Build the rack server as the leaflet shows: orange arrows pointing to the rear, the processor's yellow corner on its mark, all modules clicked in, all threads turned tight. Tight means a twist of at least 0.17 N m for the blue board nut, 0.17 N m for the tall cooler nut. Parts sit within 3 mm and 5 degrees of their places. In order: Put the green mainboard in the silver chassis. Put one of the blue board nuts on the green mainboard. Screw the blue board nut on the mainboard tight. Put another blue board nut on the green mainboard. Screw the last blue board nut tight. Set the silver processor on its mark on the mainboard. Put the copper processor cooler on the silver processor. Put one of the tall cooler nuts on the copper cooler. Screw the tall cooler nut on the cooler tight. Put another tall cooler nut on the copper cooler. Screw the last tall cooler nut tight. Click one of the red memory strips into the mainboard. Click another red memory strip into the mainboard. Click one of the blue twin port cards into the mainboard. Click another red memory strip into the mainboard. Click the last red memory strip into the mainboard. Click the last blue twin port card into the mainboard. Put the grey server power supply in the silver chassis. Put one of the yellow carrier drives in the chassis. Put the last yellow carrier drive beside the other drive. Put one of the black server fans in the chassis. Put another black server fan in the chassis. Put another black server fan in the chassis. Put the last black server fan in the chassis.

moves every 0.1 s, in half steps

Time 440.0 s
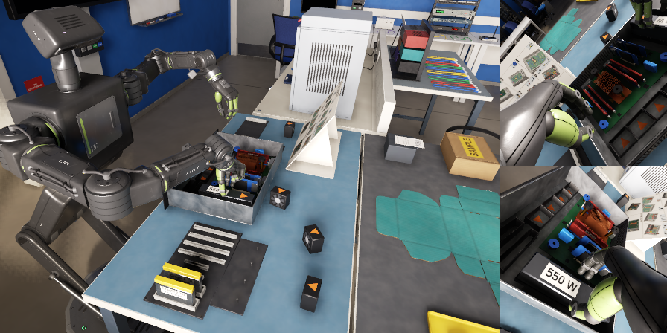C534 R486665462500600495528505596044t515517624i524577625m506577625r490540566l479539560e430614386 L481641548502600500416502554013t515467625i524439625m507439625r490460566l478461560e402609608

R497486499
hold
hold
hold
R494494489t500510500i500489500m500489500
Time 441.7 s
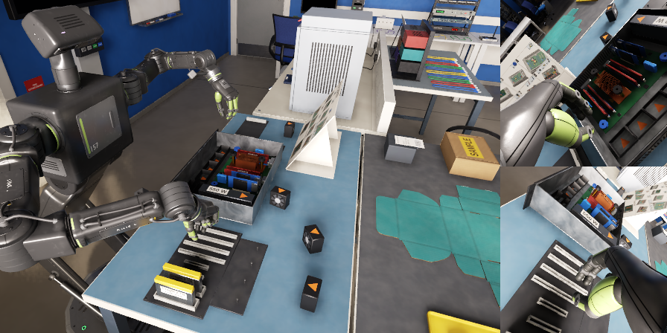C534 R470662405501600499528500596020t515530624i524565625m507565625r490540566l478539559e398617355 L481641548502600500416502554013t515467625i524439625m507439625r490460566l478461560e402609608

R469502396503500501500e450496476
R473504408502500499500
R476504424502500499500
R481504447
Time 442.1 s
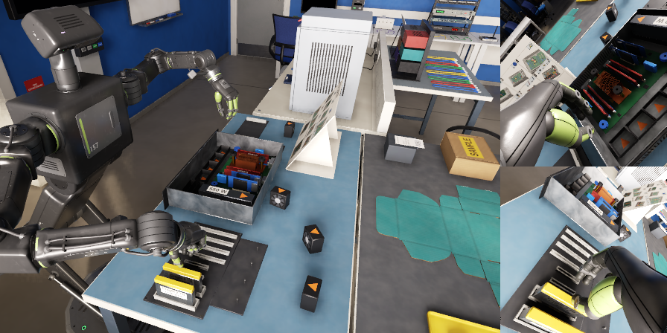C534 R464663386502600501529498596023t515528624i524565625m507565625r490540566l478539560e388617350 L481641548502600500416502554013t515467625i524439625m507439625r490460566l478461560e402609608

R488504470
R496502487
hold
R498498501
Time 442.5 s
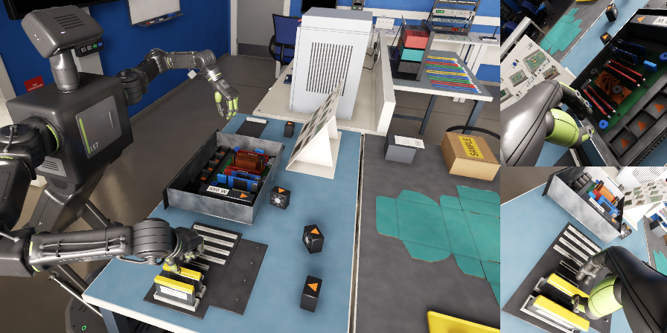C534 R464664384501600501528499596023t515528624i524565625m507565625r490540566l478539560e386617350 L481641548502600500416501554013t515467625i524439625m507439625r490460566l478461560e402609608

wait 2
R497500499
R498506501
R498514501
R498518501
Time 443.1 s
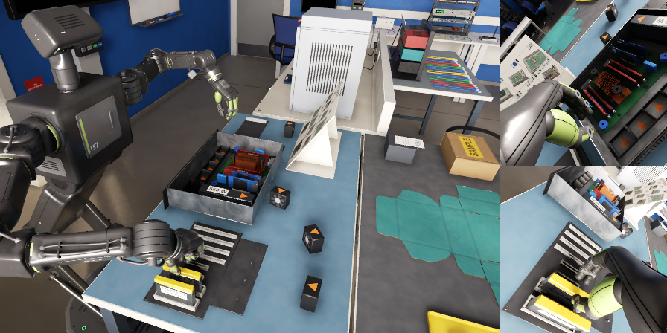C534 R464665384501600501529499596023t515528624i524565625m507565625r490540566l478539560e386618350 L481641548502600500416502554013t515467625i524439625m507439625r490460566l478461560e402609608

R498520501
R498522501
R498516501
R497508499
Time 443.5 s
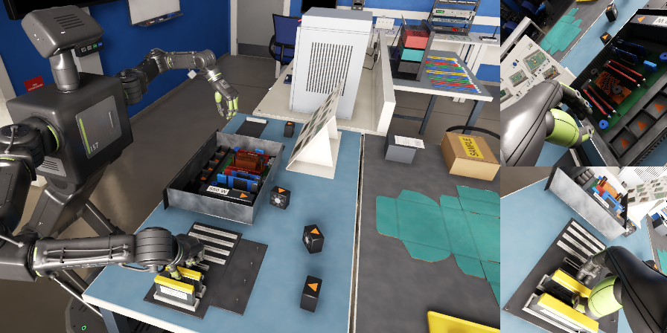C534 R464670384501600501529499596023t515528624i524565625m507565625r490540566l478539560e386619350 L481641548502600500416502554013t515467625i524439625m507439625r490460566l478461560e402609608

R497502499
hold
hold
Rt500505500i500496500m500494500
hold
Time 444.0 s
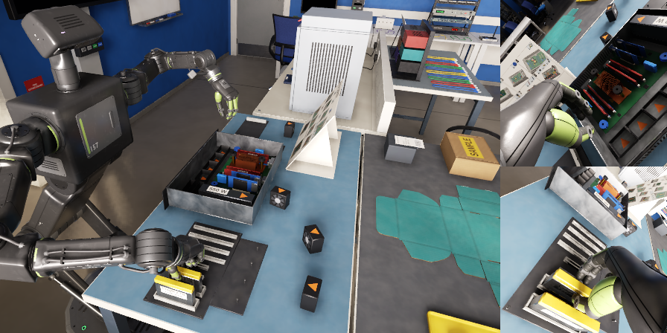C534 R464670384501600501529499596019t515530624i524564625m507563626r490540566l478539560e386620350 L481641548502600500416502554013t515467625i524439625m507439625r490460566l478461560e402609608

Ri500495500m500494500
Rt500504500i500495500m500494500
Rt500499500i500495500m500499499
Ri500495500
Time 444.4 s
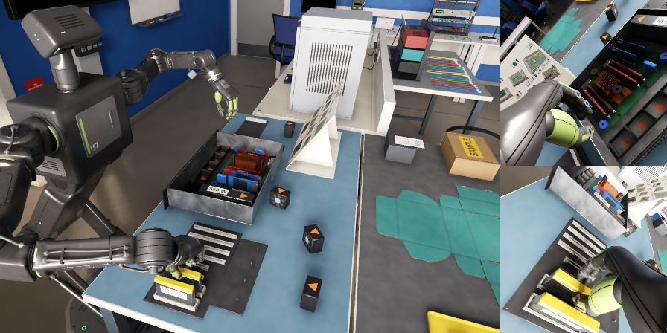C534 R464670384501600501529499596013t515531625i524559626m507559626r490540566l478539560e386620350 L481641548502600500416502554013t515467625i524439625m507439625r490460566l478461560e402609608

Rt501505499i500499500m499497499
Rt501513496i499497498m499493498r500500498l501500498
Rt502519494i499495497m499491497r500500497
Rt502518494i498493497m499491496l501500497
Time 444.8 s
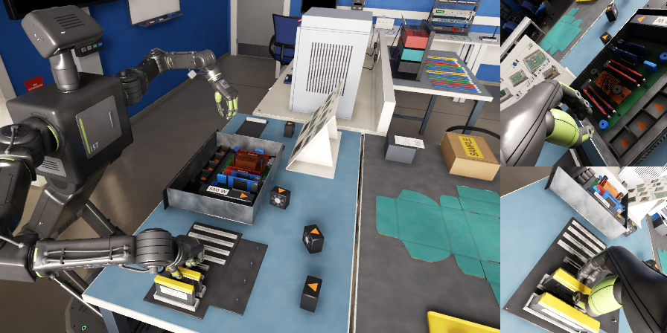C534 R464670384501600501528499596010t515533624i524558625m506558625r490540564l479539558e386620350 L481641548502600500416502554013t515467625i524439625m507439625r490460566l478461560e402609608

Rr500500497
Rr500500497l501500498
Rm500491496l500500498
Rr500500497l500500498
R498496501
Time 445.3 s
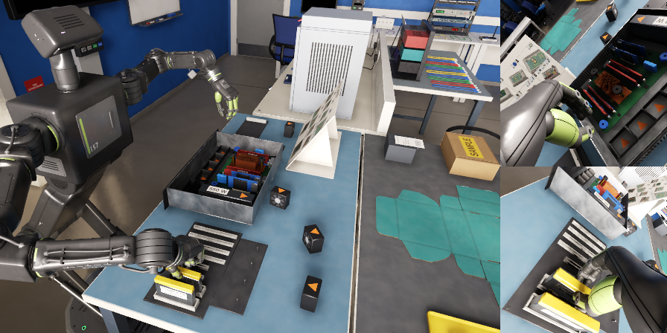C534 R464670384501600501528499596010t515533624i523558625m506558625r490540560l479540555e386620350 L481641548502600500416502554013t515467625i524439625m507439625r490460566l478461560e402609608

R498490501t501516495r500501497l500501498
R498476501
R497458499e501478497
R496440501r499501498l500501498
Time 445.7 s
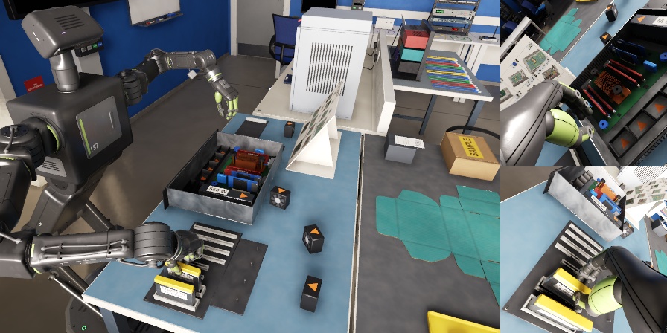C534 R464665384501600501529499596010t515533624i523558625m506558625r490541558l479541553e386618350 L481641548502600500416501554013t515467625i524439625m507439625r490460566l478461560e402609608

R498422507500502500500
R496420522498510501500
R493432544496520501500r500502499
R490454568494532502500
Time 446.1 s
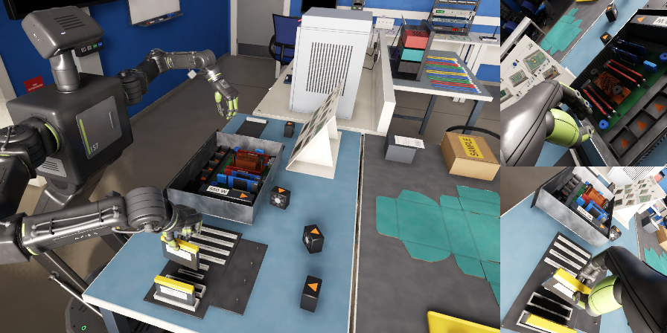C534 R463650391501600499539501592010t515533624i523558625m506558625r490542556l478541551e385612349 L481641548502600500416502554013t515467625i524439625m507439625r490460566l478461560e402609608

R489472592494544502500
R487484605494550502500e505472503
R486488609494552502500 Le498496501
R487490611493552504500
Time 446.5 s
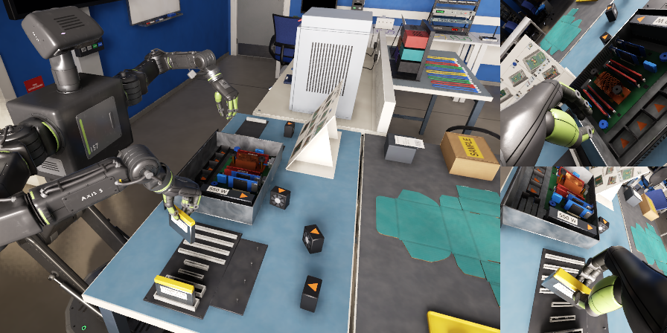C534 R460647413497600493569507572010t515533624i523559625m506558625r490543556l478541551e387606350 L481641548502600500416502554013t515467625i524439625m507439625r490460566l478461560e403609608

R487488611495552504500
R488490609495552506500
R488490609495554506500
R486490609496554508500
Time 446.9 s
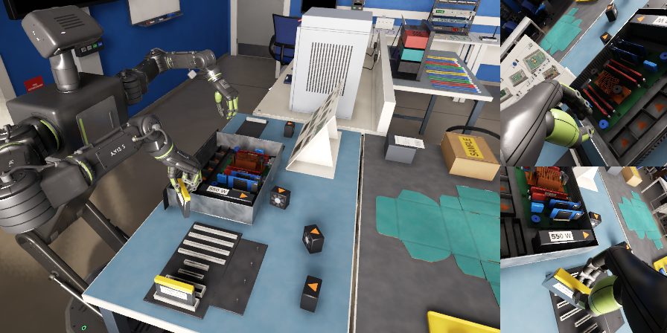C534 R457645437490599491591513540010t515533624i523559625m506558625r490543556l478541551e404598359 L481641548502600500416501554013t515467625i524439625m507439625r490460566l478461560e402609608

R486492609498554507500t500516495m499490495
R488494609498554507500
R488498607498552507500
R485502605498552507500
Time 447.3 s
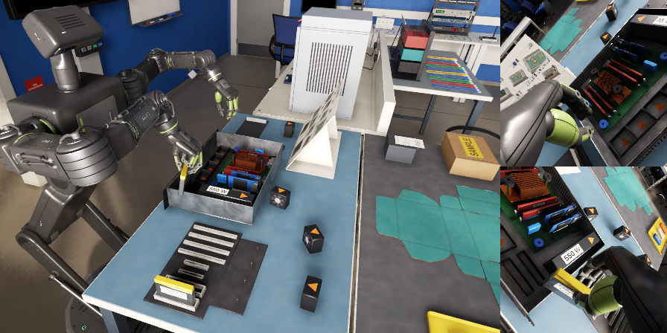C534 R455645461482598494598518502010t515533624i523558625m505557625r490543556l478541551e425590383 L481641548502600500416501554013t515467625i524439625m507439625r490460566l478461560e402609608

R486508601500550506500e557480629
R487520586502542506500e541494611
R491534564502532506500e529512585
R493548538501520504500
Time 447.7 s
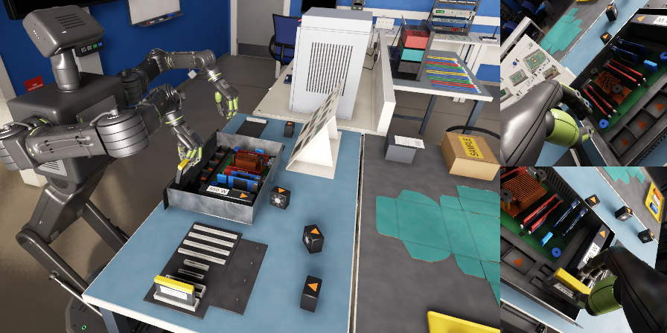C534 R453651478476597500594523474010t515533624i523558625m505557625r490543556l478541551e435588406 L481641549502600500416502554013t515467625i524439625m507439625r490460566l478461560e402608608

R495556516501510502500e518550524
R497550503e514556512
R497536499e508538506
R497518499
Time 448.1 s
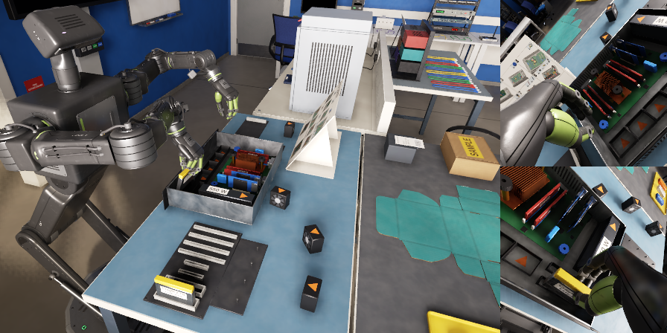C534 R453661479476597501593523471010t515533624i523558625m505557625r490543556l478541551e438598410 L481641548502600500416501554013t515467625i524439625m507439625r490460566l478461560e403609608

Rt499516495i500493498
hold
hold
hold
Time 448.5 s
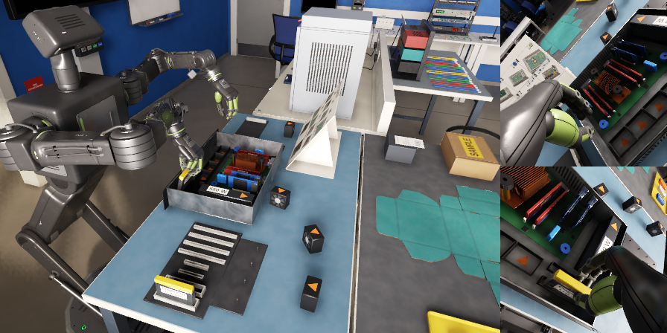C534 R452661480476597501593523472010t514533624i524558625m505557625r490543556l478541551e438599410 L481641548502600500416502554013t515467625i524439625m507439625r490460566l478461560e402609608

hold
hold
R499498496
hold
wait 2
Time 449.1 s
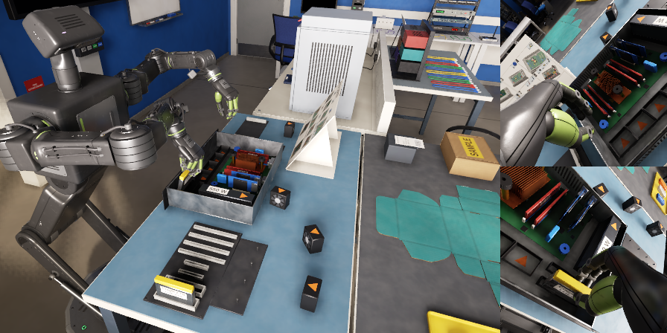C534 R453662479476597501593523472010t514533624i524558625m505557625r490543556l478541551e438599409 L481641548502600500416502554013t515467625i524439625m507439625r490460566l478461560e403609608

R497500499500502500500
R497504499
R497508499503502501500e502514499
R497510499e503526503
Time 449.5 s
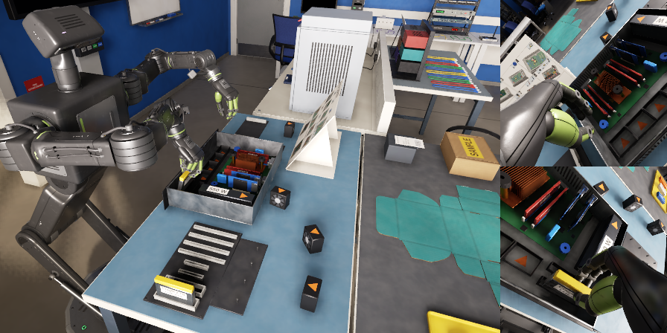C534 R453663479475597502593524471010t514533624i524558625m505557625r490543556l478541551e438600409 L481641548502600500416502554013t515467625i524439625m507439625r490460566l478461560e403609608

R499508498e503526503
R500504500e503524503
R503500501
R505498503
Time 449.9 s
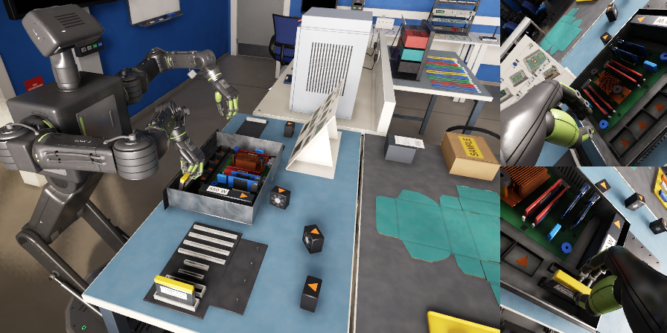C534 R453664480475597502592524471010t514532624i524558625m505557625r490543556l478541551e438605409 L481641548502600500416502554013t515467625i524439625m507439625r490460566l478461560e402608608

R501498504499500496500
R497498505498500492500
R490498503495500485500t501517495
R484498503493500479500
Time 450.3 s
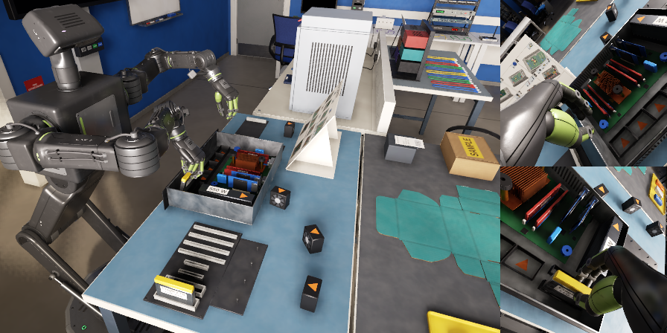C534 R453665481481598500594518470010t513533624i524558625m505558625r490543556l478541551e439604411 L481641548502600500416502554013t515467625i524439625m507439625r490460566l478461560e402608608

R482500504495500478500e503504522
R482502502496500480500e504520518
R483504499499500484500e503522510
R486504496502500487500
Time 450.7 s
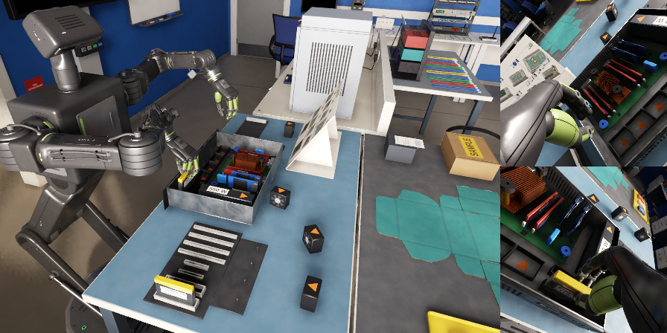C534 R451666481496600498595503470010t513533624i524558625m505558625r490543556l478541551e439606414 L481641548502600500416502554013t515467625i524439625m507439625r490460566l478461560e403609608

R489506493504500492500
R492502496503500495500
R495500497
Rt502517495i498494498m500489495
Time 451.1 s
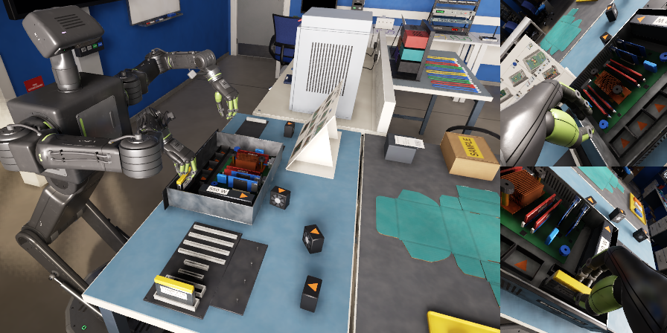C534 R450667481500600500595500470010t513533624i524558625m505558625r490543556l478541551e439607414 L481641548502600500416502554013t515467625i524439625m507439625r490460566l478461560e403609608

hold
hold
R497502499t502520493i499492497m500488494e501512497
R497506499t503522492i499491497e502522499
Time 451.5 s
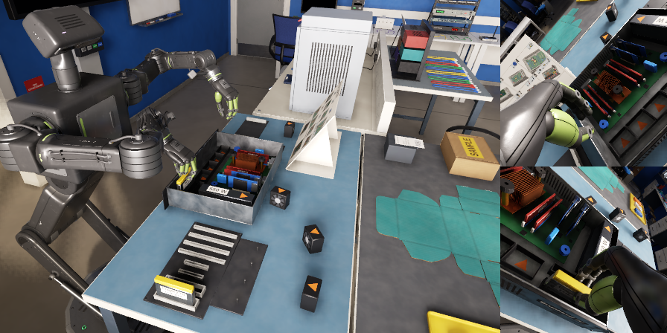C534 R449667481500600500595500470010t514533625i523558625m506558625r490543556l478541551e439608414 L481641548502600500416502554013t515467625i524439625m507439625r490460566l478461560e403609608

R497510497m499487493e500526500
R499512496e499530498
R497516499i498491496e499532498
R497512499e499526503
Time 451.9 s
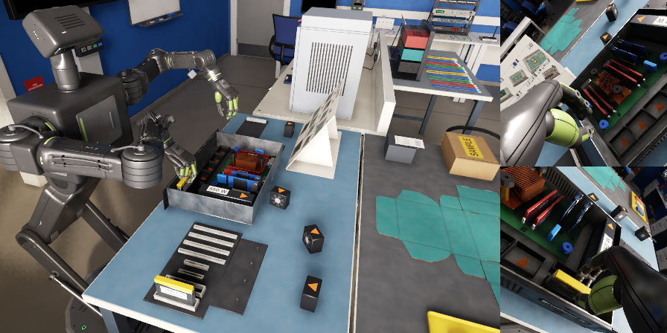C534 R449670480500600500595500470010t514533625i524557625m506557625r490543556l478541551e439615413 L481641548502600500416502554013t515467625i524439625m507439625r490460566l478461560e403608608

R497506499e499522503
R497506499e499518503
Re499516503
hold
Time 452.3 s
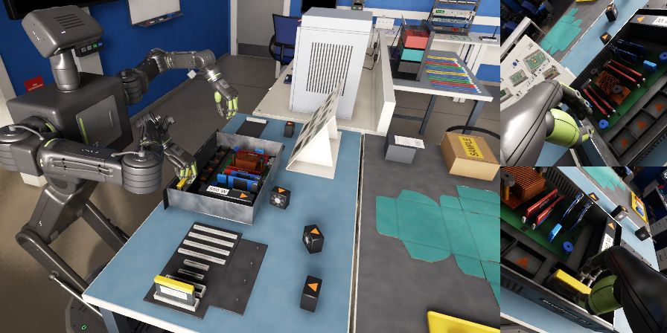C534 R450671480500600500595500470009t514533624i524557625m506557625r490543556l478541551e439618413 L481641548502600500416502554013t515467625i524439625m507439625r490460566l478461560e402608608

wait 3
Rt501511497i499496499m500493497
Rt500499500i500499500m500499500
Rt500498500i500502500m500502500
Rt500496500i500504500m500504500
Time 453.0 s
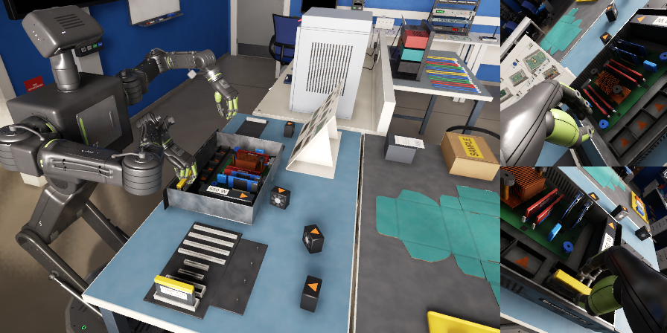C534 R450671480500600500595500470012t514530625i524558625m507558625r490543556l478541551e439619413 L481641548502600500416502554013t515467625i524439625m507439625r490460566l478461560e402609608

Ri500505500m500505500
Rt500497500
Rt500496500i500501500
hold
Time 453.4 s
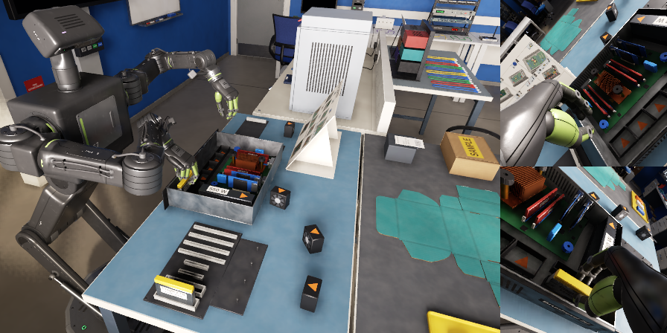C534 R450671480500600500595500470017t514530624i524562625m507563625r490543556l478541551e439619413 L481641548502600500416502554013t515467625i524439625m507439625r490460566l478461560e403609608

Rt500495500
R494496500
R494490500t500494501
R494484500t500494501
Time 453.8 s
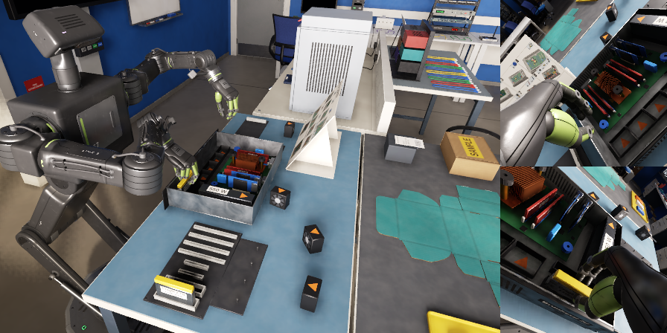C534 R450671480500600500595500470018t514529624i524562625m507563625r490543556l478541551e439619413 L481641548502600500416502554013t515467625i524439625m507439625r490460566l478461560e403609608

R495476497502498499500
R496466493t500495501
R500462479500492500500e497472478
R502466460500484500500t501502500i500501500m500501500r500498502l500499502e493448450
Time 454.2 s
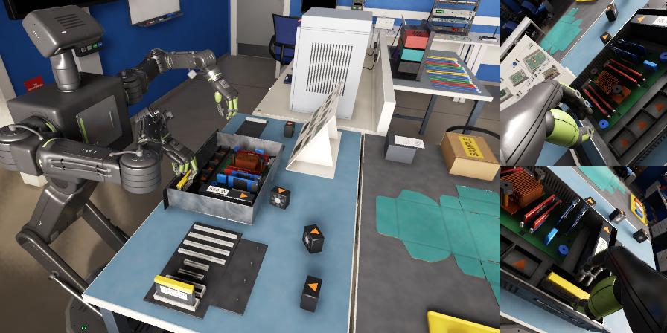C534 R449665478500600500596500473024t514523625i524562625m507563625r490543556l478541551e438615410 L481641548502600500416502554013t515467625i524439625m507439625r490460566l478461560e402608608

R505474437499474498500t501505499i500502500m500502500r500499504l501497503e479440414
R506484414500464500500r500498507l501498505e458462381 Le498504501
R509488401500458500500e436488357
R509494395500456500500r500500504e415508357
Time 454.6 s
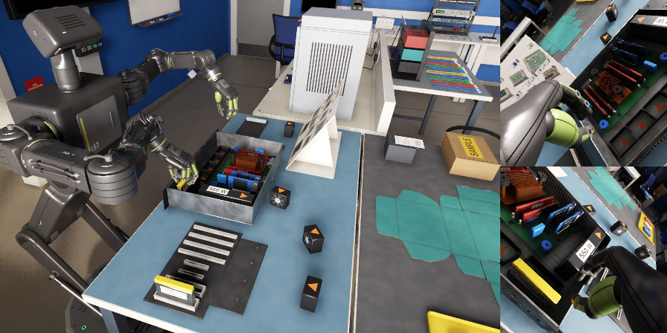C534 R451660462501600500600499497021t515528624i524564625m507565625r490541562l479539556e429607385 L481641548502600500416502554013t515467625i524439625m507439625r490460566l478461560e403608608

R508500393500456500500r500500502l500500502
R509500395500456500500r500500502
R509498396500456500500r500500502l500500502
R509500395500454500500r500500502
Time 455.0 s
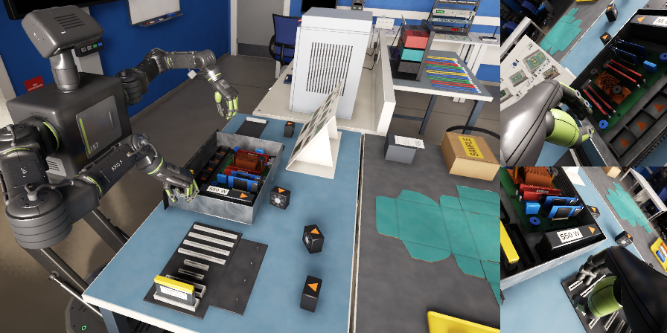C534 R454661439500600500595500530021t515528624i524564625m507565625r490541565l479539558e405608358 L481641548502600500416502554013t515467625i524439625m507439625r490460566l478461560e402608608

R509500395499454498500r500499501l500500502
R509500395499456498500r500499501
R511498394499454498500
R511498394499454498500
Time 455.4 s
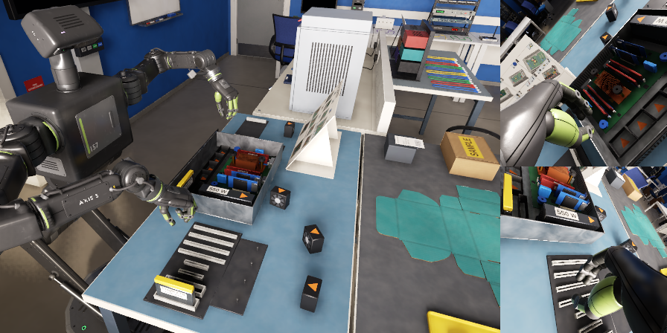C534 R456661416501600500580499560021t515528624i524564625m507565625r490540566l478539560e383609348 L481641548502600500416502554013t515467625i524439625m507439625r490460566l478461560e402608608

R509500396500454500500
R507500397500454500500
R508500399499454498500e495506497
R508500399499454498500e509504501
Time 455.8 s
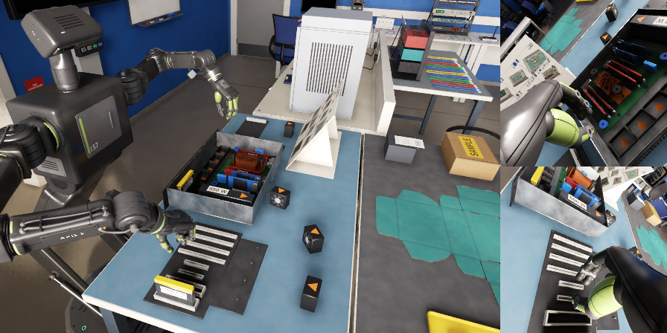C534 R459661394501600501556499583021t515528624i524564625m507565625r490540566l478539560e377611347 L481641548502600500416502554013t515467625i524439625m507439625r490460566l478461560e402609608

R508502407500456500500e523506505
R506506420500464500500e525508507
R505510444499474498500e521506506
R502512466497484499500
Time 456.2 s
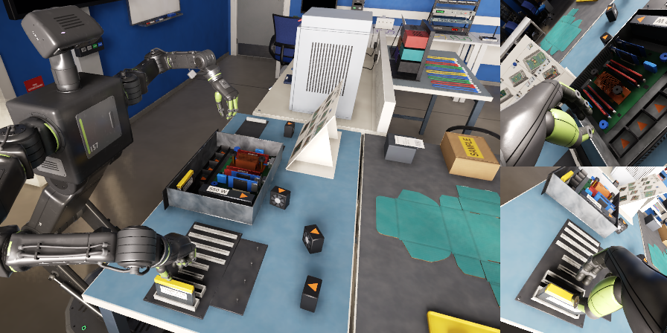C534 R461663376502600502532497595021t515528624i524564625m507565625r490540566l478539560e381612348 L481641548502600500416502554013t515467625i524439625m507439625r490460566l478461560e402608608

R500508485498492501500
hold
R497498499
R497498499
hold
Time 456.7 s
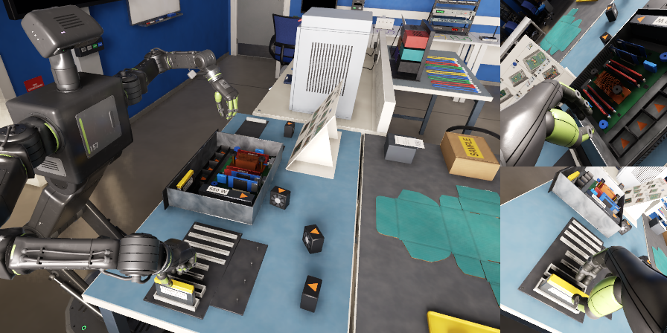C534 R461664374501600501529498596021t515528624i524564625m507565625r490540566l478539560e383613348 L481641548502600500416502554013t515467625i524439625m507439625r490460566l478461560e402608608

R498500501i500502500m500501500
R498504501
R498510501
R498516501
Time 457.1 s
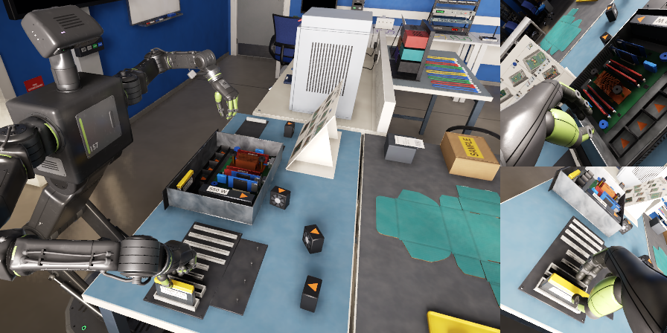C534 R461666375501600501529498596022t515528624i524566625m507566625r490540566l478539560e383613348 L481641548502600500416502554013t515467625i524439625m507439625r490460566l478461560e402608608

R497520499
R499520498
R500516500
R498510501
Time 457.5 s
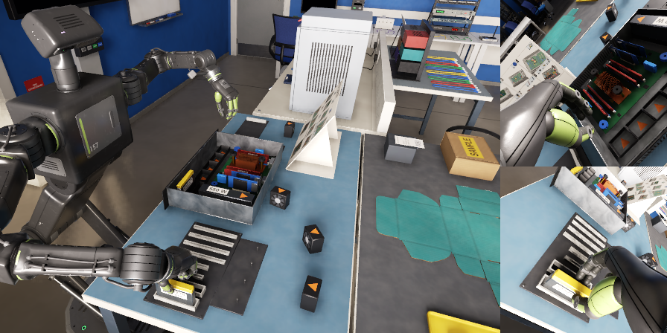C534 R461670374501600501529498596023t515528624i524566625m507566625r490540566l478539560e383615348 L481641548502600500416502554013t515467625i524439625m507439625r490460566l478461560e402608608

R498506501
hold
hold
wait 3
R497498503
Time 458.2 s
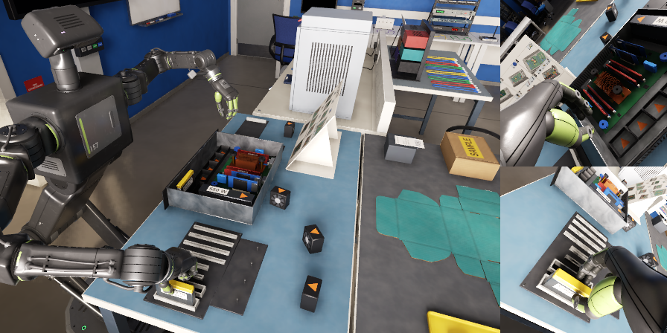C534 R461671374501600501529498596023t515528624i524566625m507566625r490540566l478539560e383615348 L481641548502600500416502554013t515467625i524439625m507439625r490460566l478461560e402608608

hold
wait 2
Rt500504500i500497500m500495500
hold
hold
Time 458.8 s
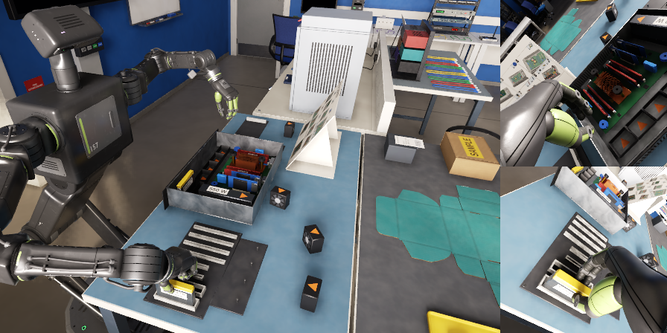C534 R461671375501600501529498596017t515531624i524564625m507562625r490540566l478539560e383615348 L481641548502600500416502554013t515467625i524439625m507439625r490460566l478461560e402608608

Rt500503500i500497500m500495500
Rt500503500i500497500m500495500
Rt500499500m500495500
Ri500497501m500501500
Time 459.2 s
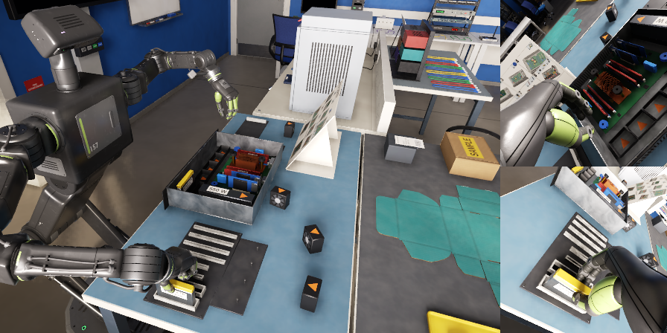C534 R461671375501600501529498596013t515531625i524561625m507558626r490540566l478539560e383615348 L481641548502600500416502554013t515467625i524439625m507439625r490460566l478461560e402608608

Rt500499500i500497501
Ri500496500
Ri500494500
Rt500504499i500497499m499498499
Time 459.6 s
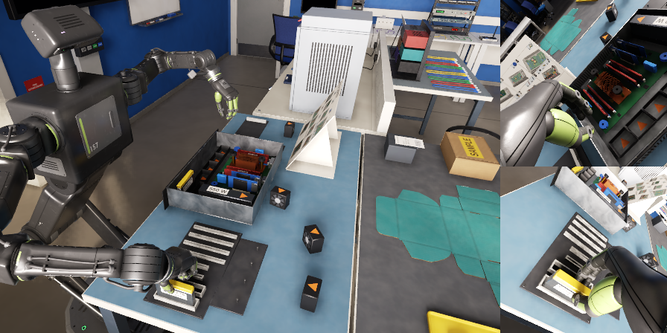C534 R461671375501600501529498596014t515529625i524558626m507560626r490540566l478539560e383615348 L481641548502600500416502554013t515467625i524439625m507439625r490460566l478461560e402608608

Rt501511497i499495498m499495498r500500498l501500498
Rt502517495i498493497m499492497r500500497
Rt502518495i498492497m500492497l501501497
Rt502517495i498491497r500500497l501500497
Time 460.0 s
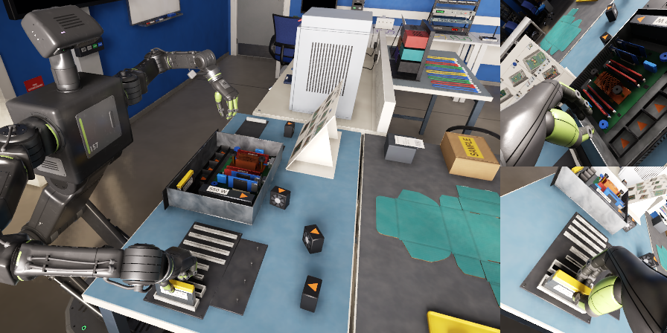C534 R461671375501600501529498596010t515532624i524557626m506558625r490540564l479539558e383615348 L481641548502600500416502554013t515467625i524439625m507439625r490460566l478461560e402608608

Rr500500497
Rr500500497l500500498
Rr500500497l500500498
R497494499
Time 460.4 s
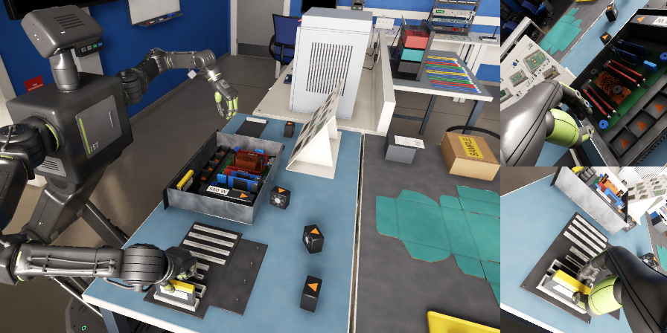C534 R461671375501600501529498596010t515532624i524557626m507558625r490540560l479539555e383615348 L481641548502600500416502554013t515467625i524439625m507439625r490460566l478461560e402608608

R497490499r500501497l500501498
R498478501
R499466503
R498454515497506499500r499501498l500501498
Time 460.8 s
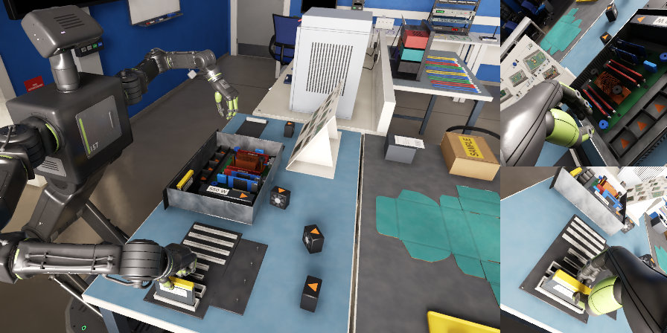C534 R461667375501600501529498596010t515532624i524557626m507558625r490541558l479540553e383614348 L481641548502600500416501554013t515467625i524439625m507439625r490460566l478461560e402608608

R498448534496514499500
R499452557496524501500e487474493
R500460580496536501500r500502499l500501499
R499468597494542502500
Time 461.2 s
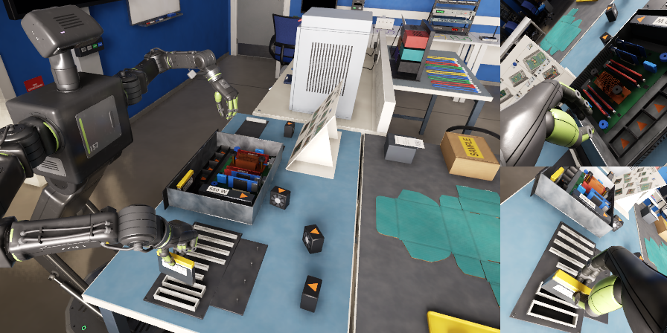C534 R461658386501600498545502589010t515532624i524557626m507558625r490542556l478541551e380609347 L481641548502600500416502554013t515467625i524439625m507439625r490460566l478461560e402608608

R499474603492546502500
R500476607495548504500
R501474609495548504500e548460518
R500474607495548504500
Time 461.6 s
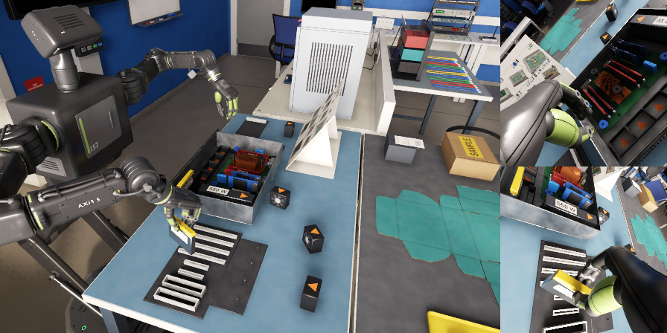C534 R461653409497600492573508568010t515532624i524557626m507558625r490543556l478542551e386603350 L481641548502600500416501554013t515467625i524439625m507439625r490460566l478461560e402609608

R502474606497548505500
R502474606497548505500
R500476605497550505500
R500478605497550505500e595448583
